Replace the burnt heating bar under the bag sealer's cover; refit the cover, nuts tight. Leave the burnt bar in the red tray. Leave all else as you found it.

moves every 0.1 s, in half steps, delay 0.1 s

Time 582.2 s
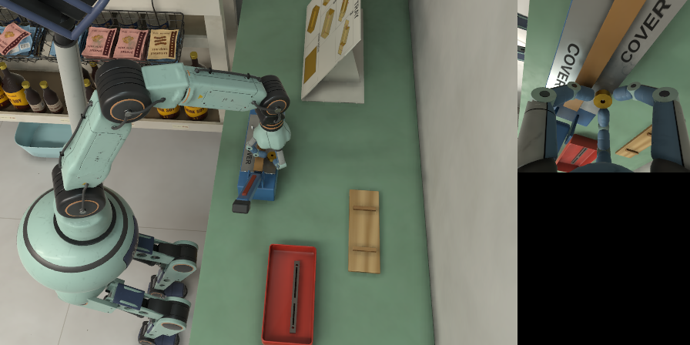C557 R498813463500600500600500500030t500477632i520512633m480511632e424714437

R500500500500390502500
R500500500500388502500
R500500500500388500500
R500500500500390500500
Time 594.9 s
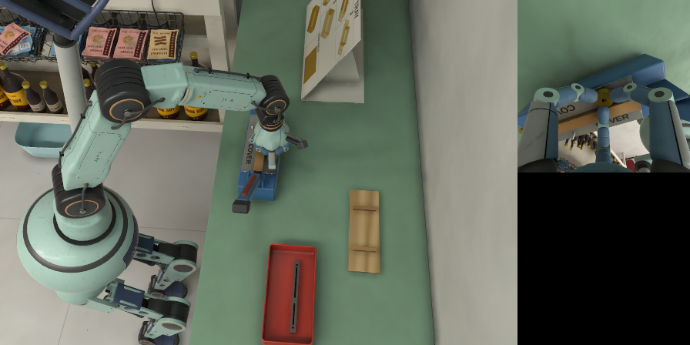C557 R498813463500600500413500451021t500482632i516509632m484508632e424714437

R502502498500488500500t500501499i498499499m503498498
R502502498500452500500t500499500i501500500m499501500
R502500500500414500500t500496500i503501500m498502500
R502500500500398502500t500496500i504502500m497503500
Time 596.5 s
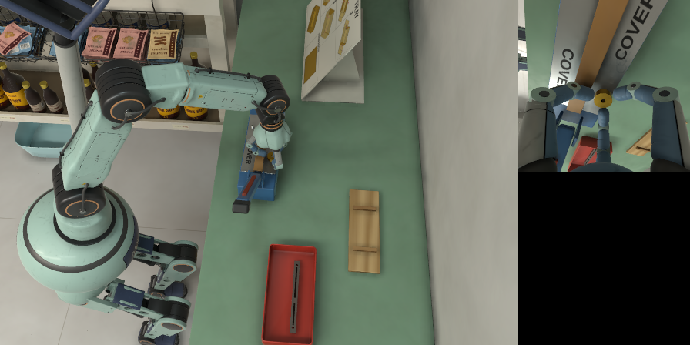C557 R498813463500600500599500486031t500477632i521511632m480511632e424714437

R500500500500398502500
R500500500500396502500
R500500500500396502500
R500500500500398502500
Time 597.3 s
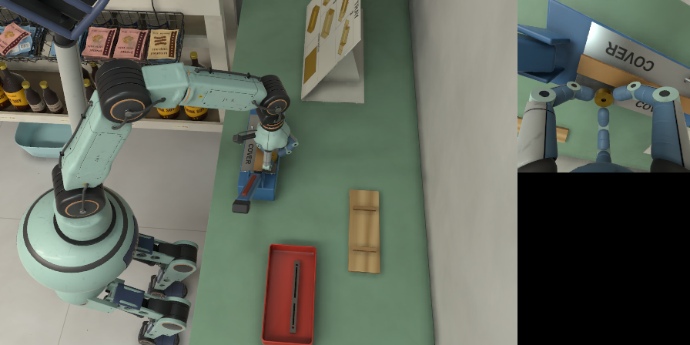C557 R498813463500600500516500599031t500477632i521511632m480511632e424714437

R500500500500404502500
R500500500500438500500
R500498500500478500500
hold
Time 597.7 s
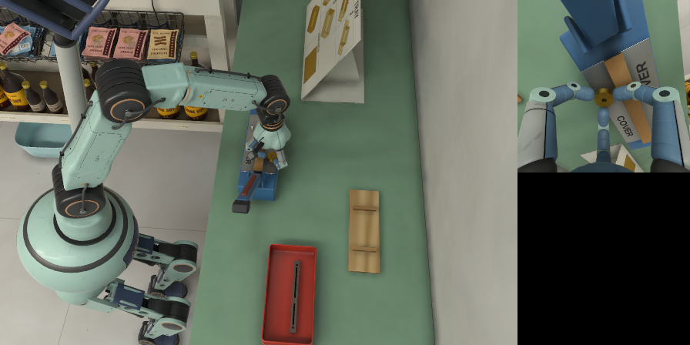C557 R498813463500600500453500588031t500477632i521511632m480511632e424714437

hold
R500502500t500505500i496498500m504498500
R500504500500504500500
R500502500500510500500t500505500m504498500
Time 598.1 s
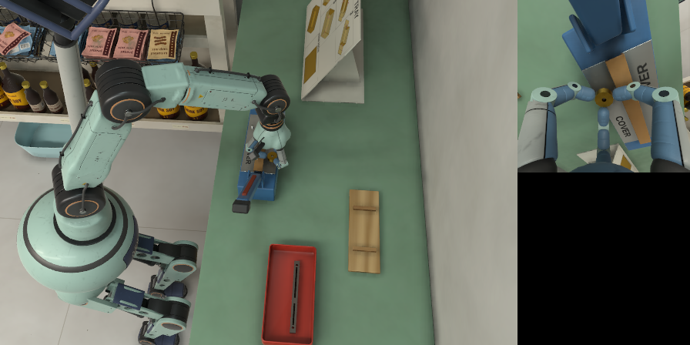C557 R498812463500600500452500588027t500479632i519511632m481510632e424714437

R500500500500522500500t500499500i496498500m504498500
R500500500500558498500i500501500m504498500
R500502500500592498500t500501499i498499499m502499499
R500502500500608500500t500505498i493497496m506496496
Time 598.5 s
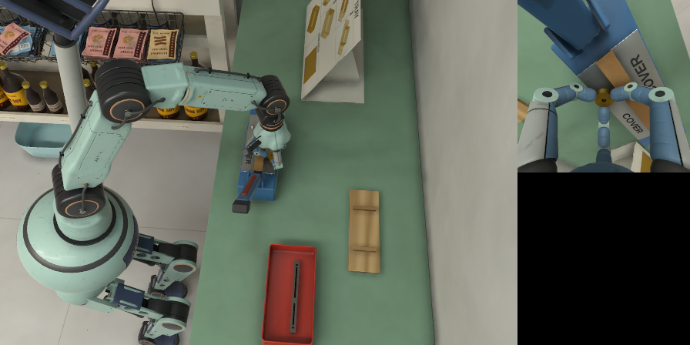C557 R498813463500600500481500598023t500479632i518509633m485509633e424714437

R500500498500612500500t500508496i489494493m510493492
R500500498500610498500t500508496i489494493m510492492
R500500498500610498500
R500500500500612500500
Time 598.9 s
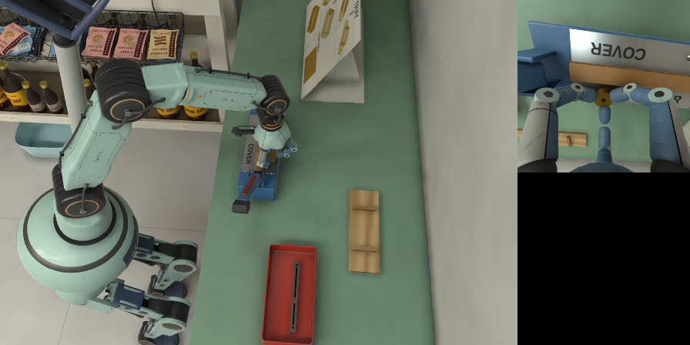C557 R498813463500600500560500580020t500481632i516509632m486510632e424714437

R500500500500614500500
R500500500500614498500
R500500500500610498500
R500500500500612498500
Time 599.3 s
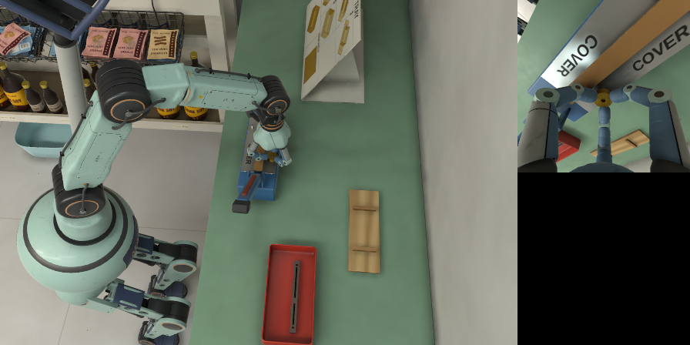C557 R498813463500600500600500509020t500481632i516509632m485510633e424714437

R500500500500612498500
R500500500500612498500
R500500500500612500500
R500500502500612500500
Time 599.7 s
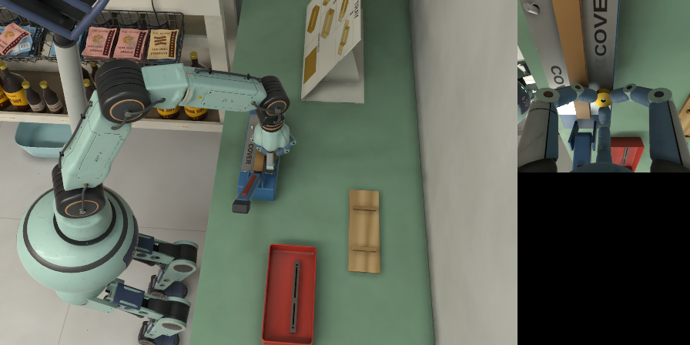C557 R498813462500600500574500432020t500481632i516509632m485510633e424714437

R500500502498612498500
R502500502498612498500
R502500502500612498500
R502500500500612498500
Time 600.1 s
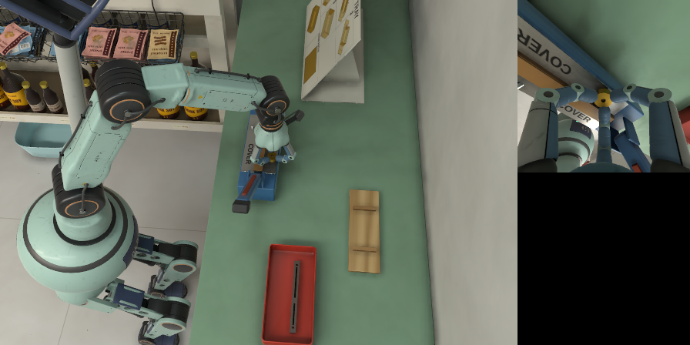C557 R498813462500600500499500400020t500482632i516509632m485510633e424714437

R502500500500610500500
R502500500500594500500
R502500500498574500500
R504500501498558500500
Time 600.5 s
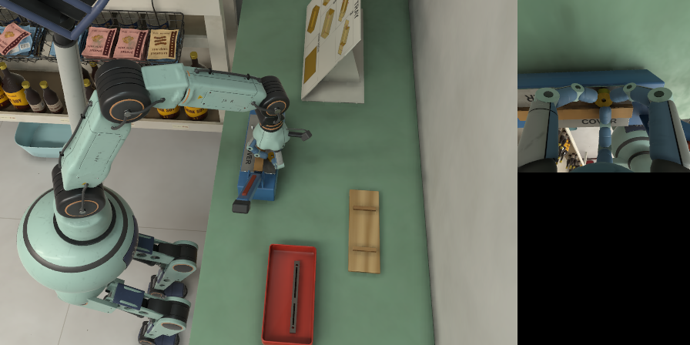C557 R498813463500600500431500427021t500481632i517508632m486511633e424714437

R502500500500544500500
R502500498500524498500t500507495i489497493m508488491
hold
R502500498500502500500i488499493m507487491
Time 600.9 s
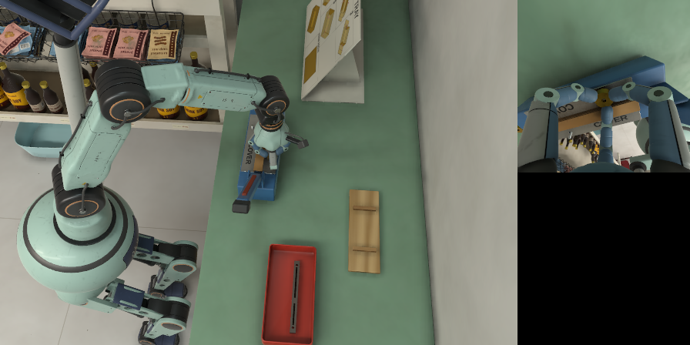C557 R498813463500600500415500447021t500481632i517507632m487513632e424714437

hold
Rt500506496i491498495m507492494
Rt500502499i497499499m502496498
Rt500499500i501500500m499501500
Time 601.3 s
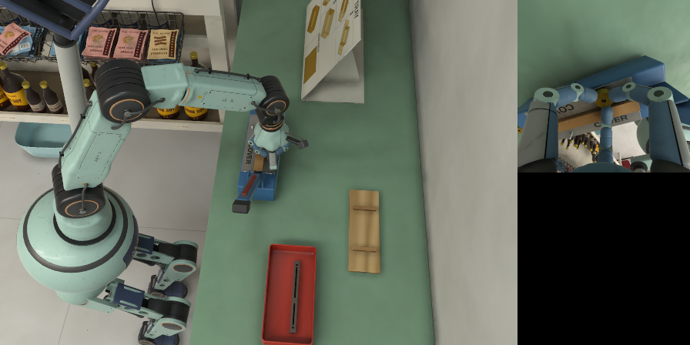C557 R498813463500600500415500448021t500481632i517507632m487513632e424714437

Rt500496500i503501500m497502500
R502498500t500494500i505502500m496502500
R500490500500496500500t500494501i505504501m493500500
R500476502500492500500t500497501i503504501m494499500
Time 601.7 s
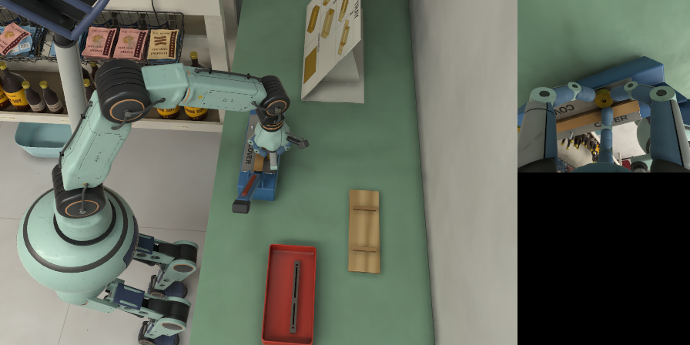C557 R498812463500600500415500448029t500477632i520508632m484515632e424714437

R499460510500492500500m496498500
R499448520500484500500
R500448544500454500500i500501500
R497456566500422502500
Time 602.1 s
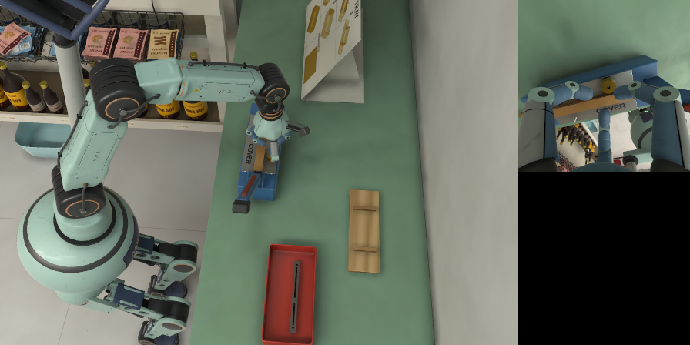C557 R498803466500600500422501437034t500475633i522512633m479513632e421713437

R496470574500402502500
R498480572500392500500
R498490570500390500500m500499500
R498496570500390502500
